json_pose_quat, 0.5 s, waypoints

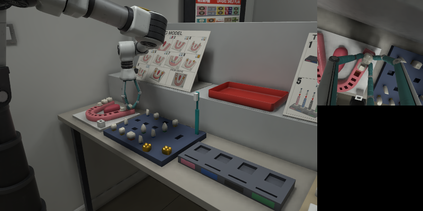R 568 -190 37, 0 0 -100, -59 -81 0, 26, tips 0 -29 200, 12 9 201, -13 9 201. Base. Camera -445 -721 466, 88 32 -36, 33 -94 -3
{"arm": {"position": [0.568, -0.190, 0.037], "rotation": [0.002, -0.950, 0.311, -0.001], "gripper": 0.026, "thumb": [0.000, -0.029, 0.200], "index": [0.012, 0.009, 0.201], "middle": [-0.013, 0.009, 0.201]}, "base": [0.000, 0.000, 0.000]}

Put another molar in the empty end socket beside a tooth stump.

{"arm": {"position": [0.567, -0.191, 0.037], "rotation": [0.001, -0.950, 0.311, 0.000], "gripper": 0.038, "thumb": [0.000, -0.038, 0.200], "index": [0.016, 0.011, 0.201], "middle": [-0.017, 0.011, 0.201]}}
